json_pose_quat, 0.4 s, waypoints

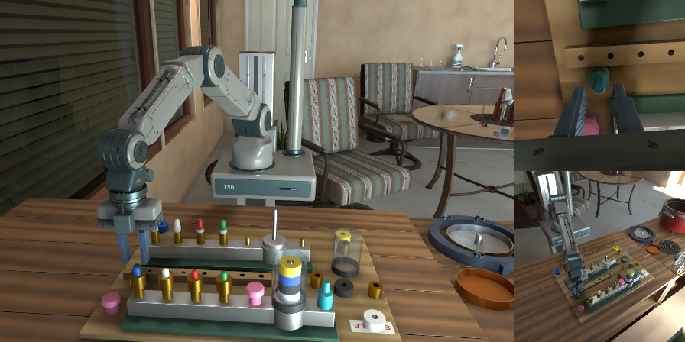R 693 -178 883, 1 0 -100, -3 100 0, 27. Base. Camera 1330 114 1308, -94 -7 -34, -8 100 0
{"arm": {"position": [0.693, -0.178, 0.883], "rotation": [0.003, -0.016, 1.000, -0.001], "gripper": 0.027}, "base": [0.000, 0.000, 0.000]}

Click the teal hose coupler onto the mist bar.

{"arm": {"position": [0.693, -0.178, 0.857]}}
